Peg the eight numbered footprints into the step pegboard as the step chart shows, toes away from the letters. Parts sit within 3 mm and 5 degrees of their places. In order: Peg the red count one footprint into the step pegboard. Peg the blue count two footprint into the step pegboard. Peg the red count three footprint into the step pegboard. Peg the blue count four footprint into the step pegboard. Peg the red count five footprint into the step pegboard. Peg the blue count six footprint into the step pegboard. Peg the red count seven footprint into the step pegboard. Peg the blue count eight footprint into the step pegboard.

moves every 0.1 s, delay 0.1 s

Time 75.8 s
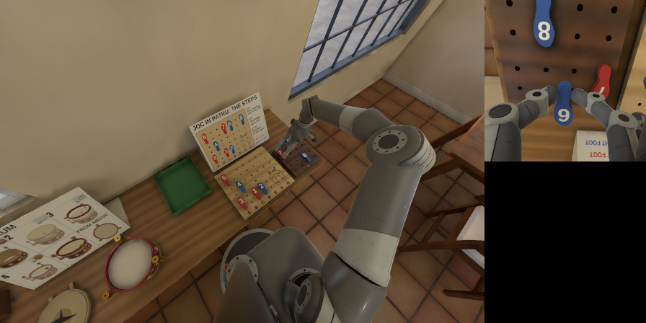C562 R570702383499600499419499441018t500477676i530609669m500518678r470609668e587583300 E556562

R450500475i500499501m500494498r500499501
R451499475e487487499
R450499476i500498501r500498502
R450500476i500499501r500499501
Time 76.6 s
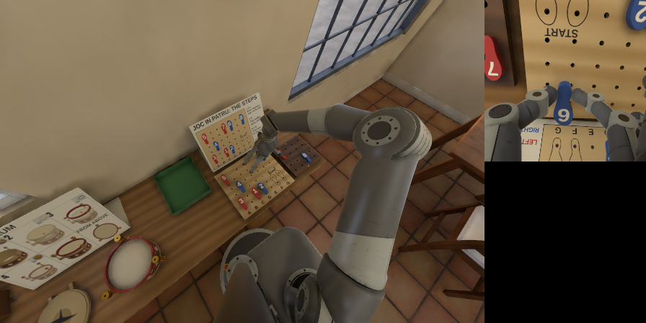C562 R526702362499600499419499441017t500477676i530607670m500518678r470607670e571570300 E556562

R479512489i500496502r500495502
R489512494t500504499m500493498
R496508498t500503499i500501499m500495499r500502499
R499504499i500505497r500505498
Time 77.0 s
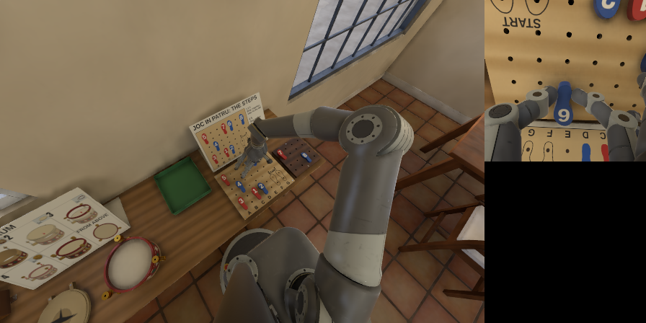C562 R515706357499600499419498441017t500478676i530602673m500518678r470601673e566572302 E556562

Ri500506497r500507497
Ri500506497r500505497
hold
hold
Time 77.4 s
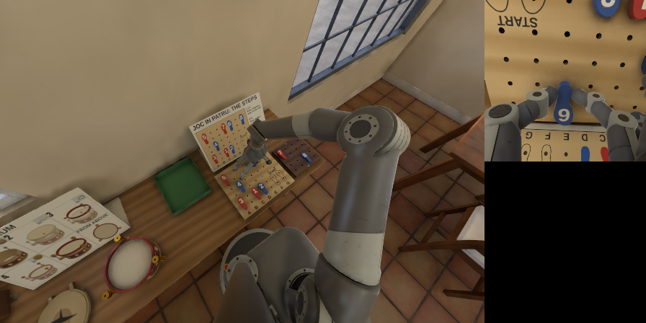C562 R515707357498600499419498441018t500478676i530609669m500519679r470608669e566572303 E556562

R500503501i500501499r500502499
R499507501500501500500
R499508501
R500506500
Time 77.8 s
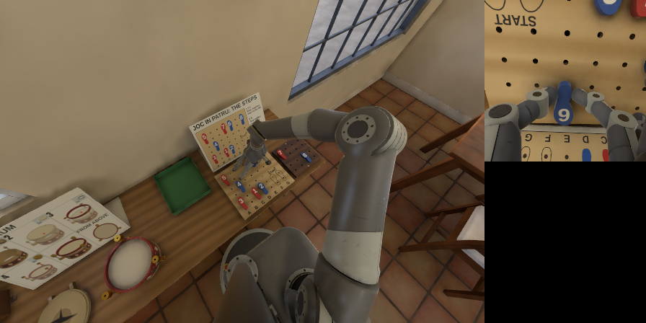C562 R515709357498600499419498442018t500478676i530610668m500519679r470610668e565573303 E556562

R500506499
R500506499
R500505500
R500503500
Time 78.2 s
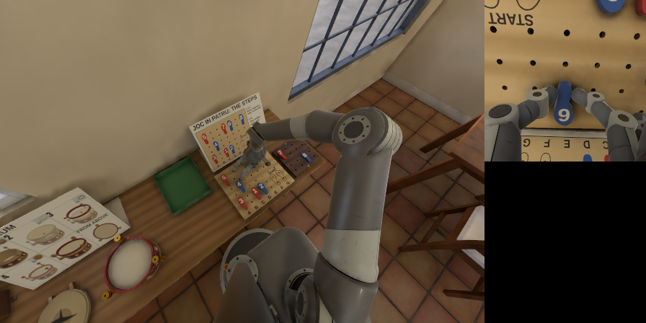C562 R515712357498600499419498442018t500478676i530610668m500519679r470610668e565575304 E556562

hold
hold
Rt500501500m500497499
Rt500499500m500499500
Rt500498500m500502500
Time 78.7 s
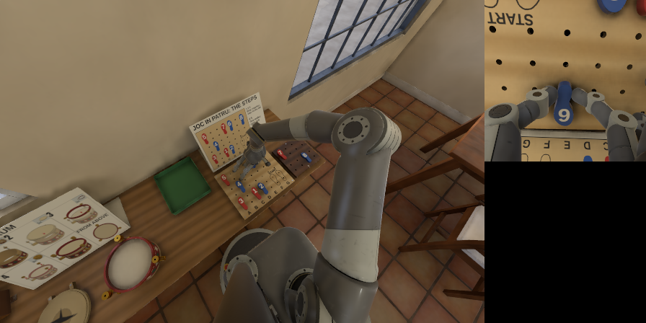C562 R515712357498600499419498442018t500478676i530610668m500519679r470610668e565575305 E556562

Rt500497500m500503500
Rt500496500m500504500
hold
hold
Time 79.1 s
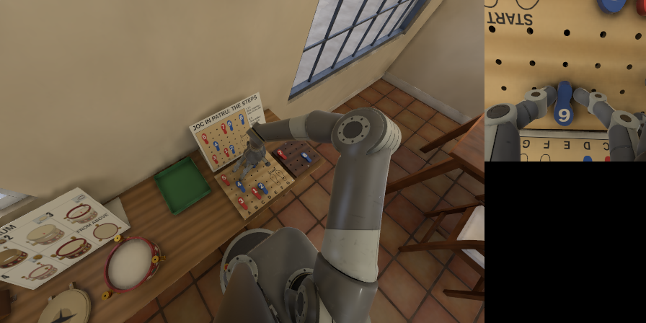C562 R515712357498600499419498442023t500476675i530610668m500522679r470610668e565575305 E556562

Rt500497501
R501497500t500497501
R501492500
R504485501t500501500i500505496r500505496
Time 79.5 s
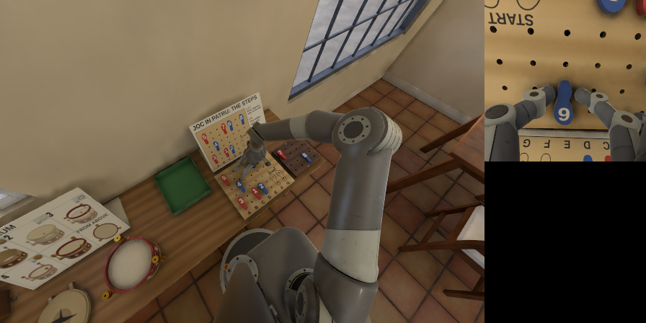C562 R515712357498600499419498442027t500473676i530610668m500523679r470610668e565575304 E556562

R510480503i500510493r500510493
R522482507i500510493m500500499r500511492
R535488511i500508494r500509493
R543495513i500506495e526502493
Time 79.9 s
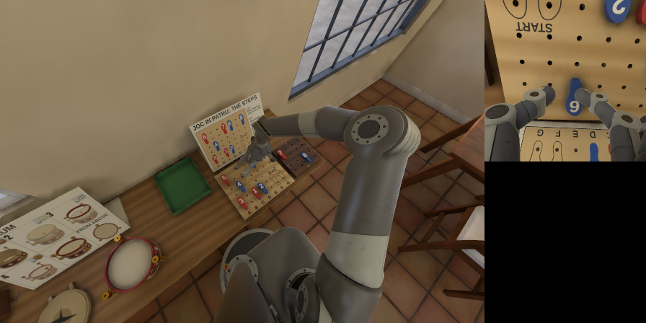C562 R522704359498600499419498442026t500474676i530619661m500523678r470620661e568571301 E556562

R544499513r500503497e526505494
R544500512r500502498
R543500513500499500500
R543501513
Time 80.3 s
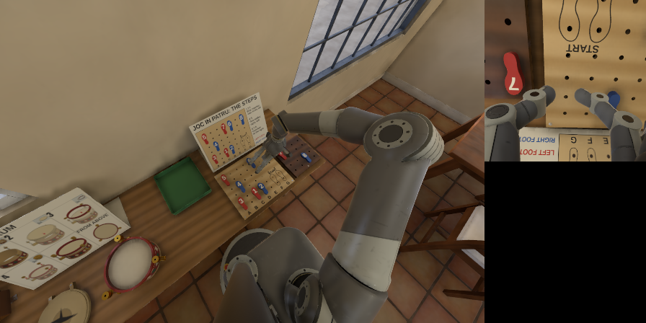C562 R541704365498600499419498442026t500474676i530624657m500523678r470624657e579572298 E556562

R542502512
R535504510
R526505507
R516506504
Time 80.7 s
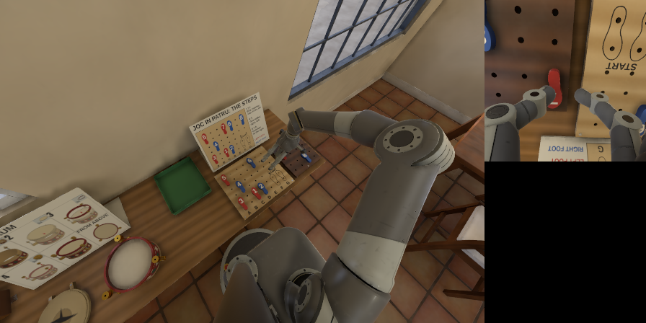C562 R558705369498600498419497441026t500474676i530624657m500523678r470624657e587576296 E556562

R507505503
R501503501
hold
hold
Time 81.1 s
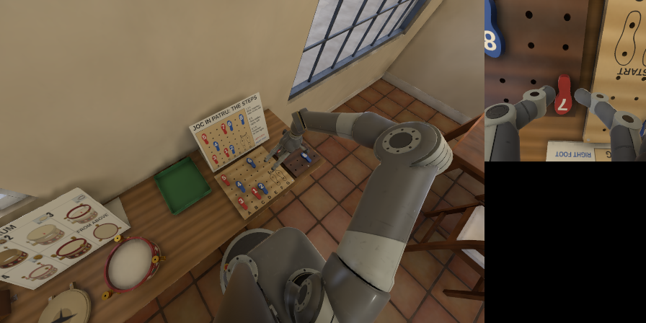C562 R561707370498600498419497441026t500474676i530624657m500523678r470624657e588578297 E556562

hold
R501505500
R501510500
R501513499
R500513499
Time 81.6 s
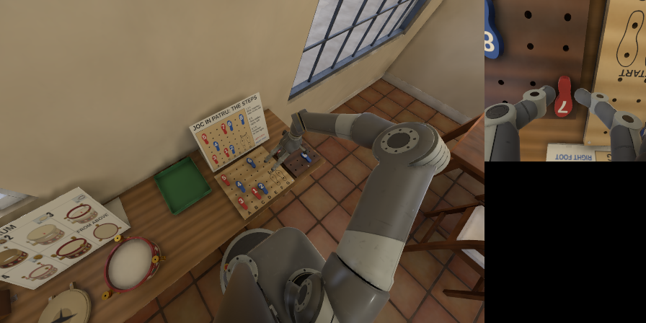C562 R561709370498600499419498441026t500474676i530624657m500523678r470624657e588579297 E556562

R500510500
R500506501
R500503500
hold
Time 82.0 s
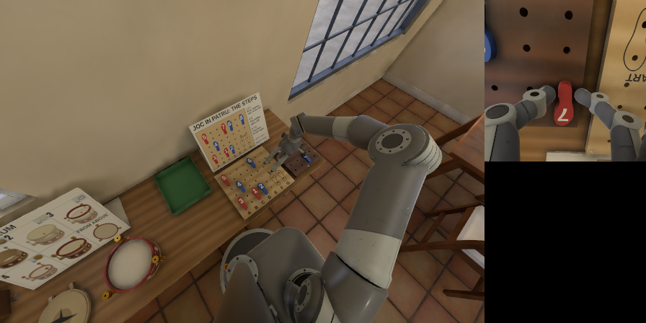C562 R561713370498600499419498441026t500474676i530624657m500523678r470624657e588582299 E556562

hold
Rt500505500m500495500
hold
Rt500505500
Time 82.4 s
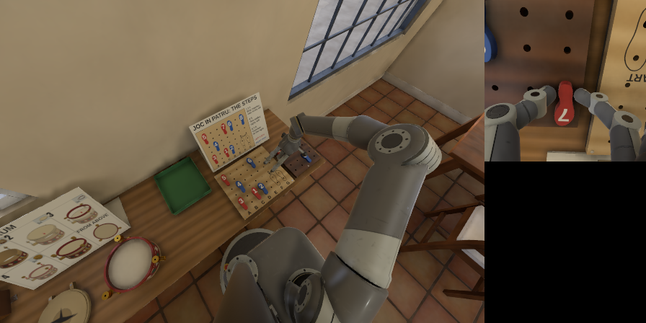C562 R561713371498600499419498441022t500476676i530624657m500521678r470624657e588582299 E556562

Rt500505500m500499500
Rt500502499i500499501m500496499r500499501
Rt500504498i500493506m500492497r500493506
R499499499
R499493499t500505498i500492506m500492497r500492506
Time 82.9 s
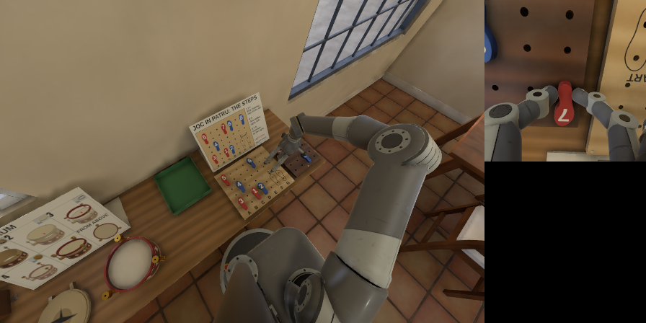C562 R561713371498600499419498441018t500478676i530621660m500519678r470621660e588582299 E556562

R499485499i500492506m500494498r500492506
R496478498t500503499i500492506m500496499r500492506
R486477495i500493505r500493505
R472481489i500496502
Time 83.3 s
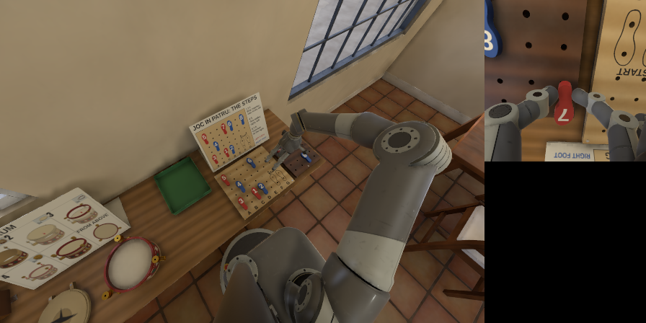C562 R560706370498600499419498441018t500478676i530611667m500519678r470612667e588578297 E556562

R459488484i500499500r500499500e485485499
R452494482e482489502
R450498481e478491504
R450499481e476492505
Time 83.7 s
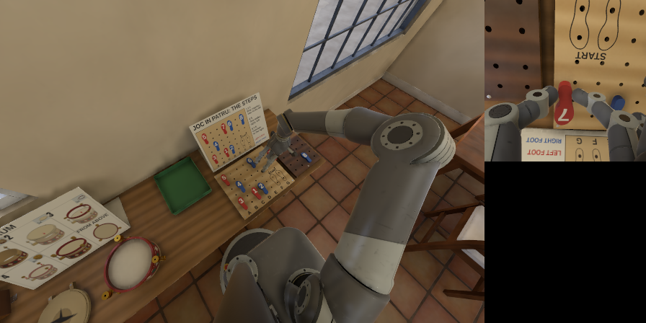C562 R541702363498600499419498441018t500478676i530609668m500519678r470609668e581571296 E556562

R450500481m500494498e476494506
R449500481t500504499i500499501m500493498r500499501e475495506
R452502482i500497502r500497502e475498507
R457504484t500505499i500495503m500492498r500495503e477500507
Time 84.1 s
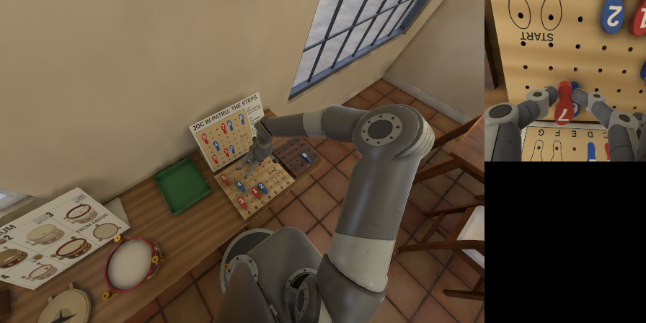C562 R519702355498600499419498441017t500478676i530609669m500519678r470609668e570568299 E556562

R468508487i500494504r500494504e481504507
R479512491i500494503r500494503e487507507
R489512496t500504499i500496502m500493498
R496508499t500503499i500501499m500495498r500501499
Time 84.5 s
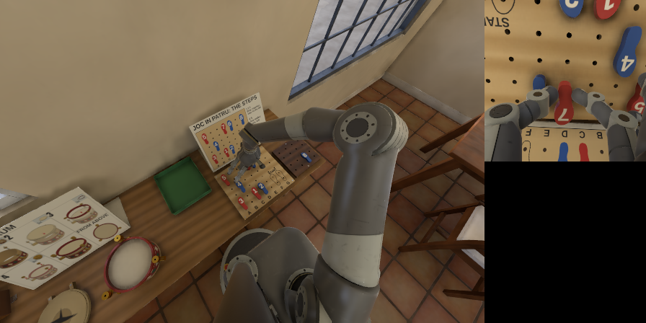C562 R506706350498600499419498441017t500478676i530602673m500519678r470602672e562569302 E556562

Ri500505497r500505497
R501501499i500507496r500507497
Rr500505497
hold
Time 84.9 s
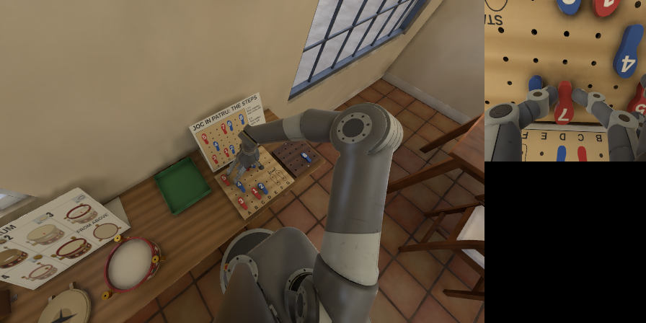C562 R506708350498600499419498441018t500478676i530607670m500519678r470608670e561571303 E556562

Ri500502499r500502499
R500501500500501500500
R499504501
R499507501500501500500
R500507501
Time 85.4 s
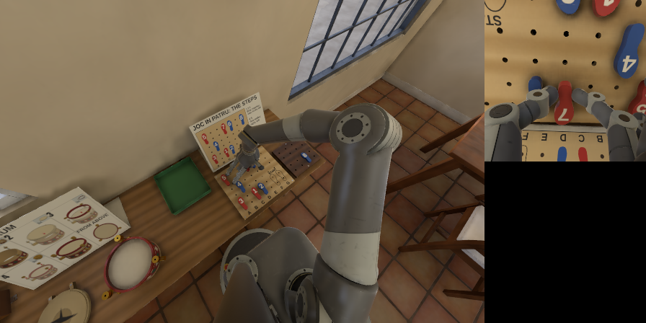C562 R506708350498600499419498442018t500478676i530610668m500519678r470610668e561571303 E556562

R500505500
R500505500
R500505500
R500504500
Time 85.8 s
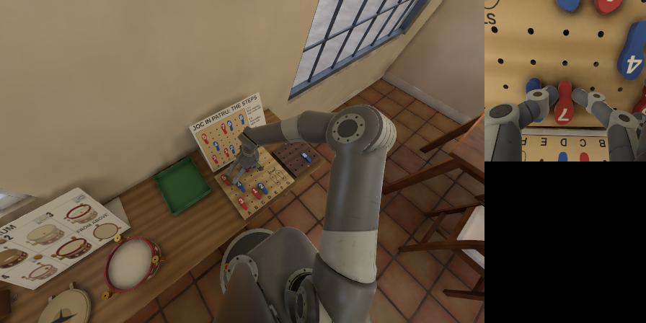C562 R506711350498600499418498442018t500478676i530610668m500519678r470610668e560573305 E556562

hold
hold
hold
Rt500502499m500498499
Rt500501500m500499500
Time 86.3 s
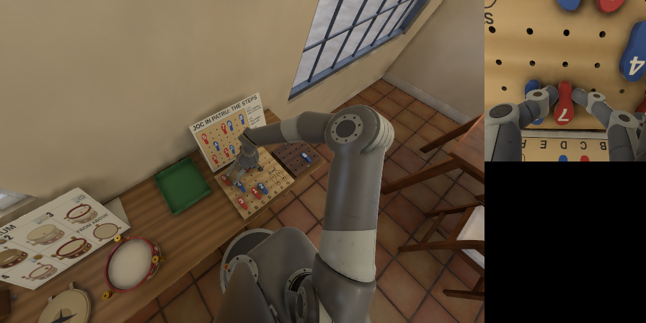C562 R506712350498600499418498442018t500478676i530610668m500519678r470610668e560574305 E556562

Rt500498500m500501500
Rt500497500m500503500
Rt500496500m500503500
hold
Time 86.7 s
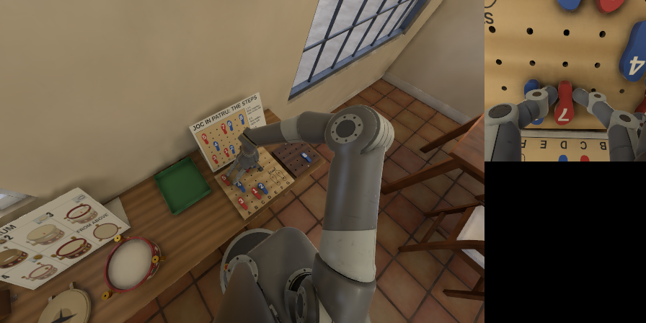C562 R506712350498600499418498442021t500477676i530610668m500521678r470610668e560574305 E556562

Rt500497500
hold
R501497500t500497501
R501492500t500496501
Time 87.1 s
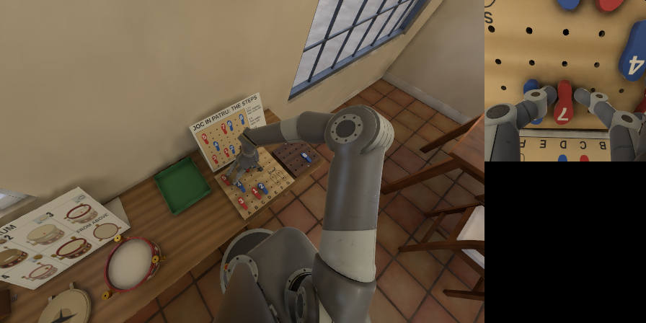C562 R505712350498600499418498442024t500476675i530610668m500523678r470610668e560574305 E556562

R505486500
R511481501t500499500
R522482504t500501500i500507495r500507495
R536489507i500511492r500510492
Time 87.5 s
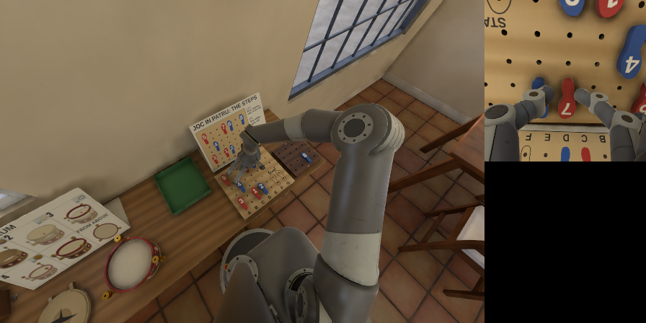C562 R508707351498600499418498442027t500473676i530610668m500523678r470610668e562570302 E556562

R545495508i500512491r500511491
R548499508i500509493r500508493
R548500508r500505496
R548500508r500503498
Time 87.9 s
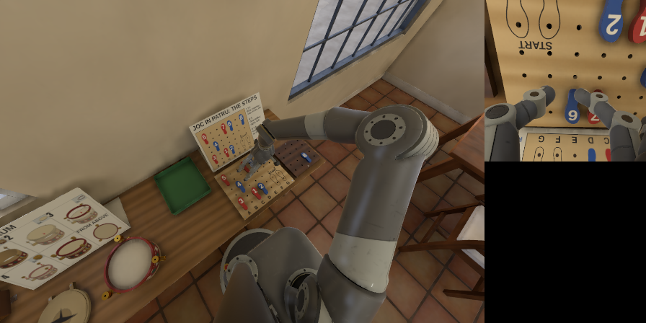C562 R526704354498600499418498442026t500474676i530622659m500523678r470621660e573567298 E556562

R548500508i500501499r500502499
R548500509500499499500i500501499
R548500509
R548501508500500500500r500501499e525507490
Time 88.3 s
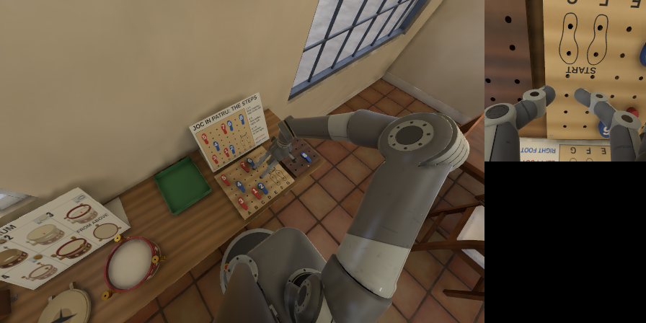C562 R547704357498600499419498442026t500474676i530624657m500523678r470624658e584568294 E556562

R548500508e525508490
R548500508
R548500508
R548501509
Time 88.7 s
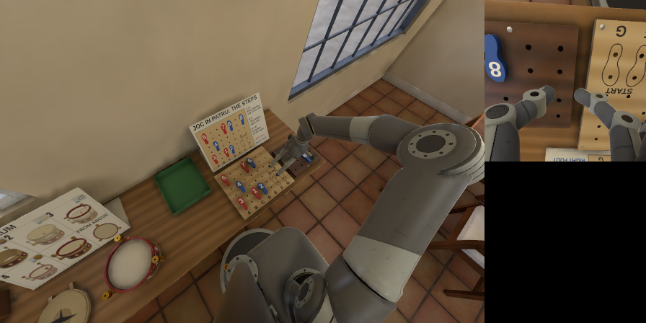C562 R569704361498600498419497441026t500474676i530625657m500523678r470623658e594572289 E556562

R546501509
R543502508
R536503506500499499500
R526505504
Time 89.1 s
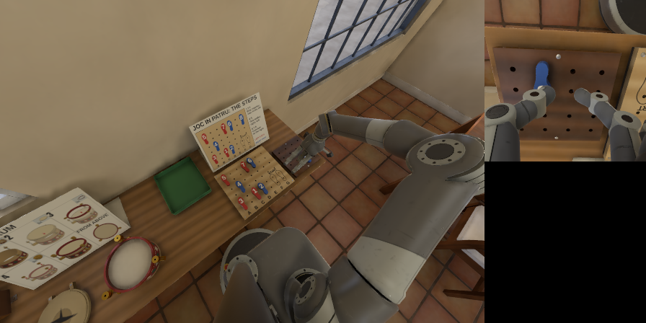C562 R589704364498600498419497442026t500474676i530625657m500523678r470623658e601576287 E556562

R516506503
R508505502
R502503500
R500501500501500500500
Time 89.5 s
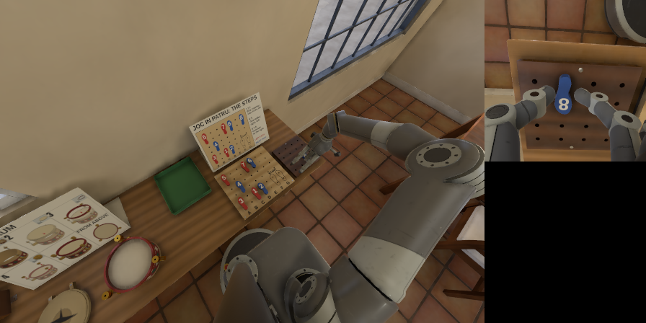C562 R597707366498600498420498441026t500474676i530625657m500523678r470623658e603580287 E556562

hold
hold
hold
R499505499500501500500
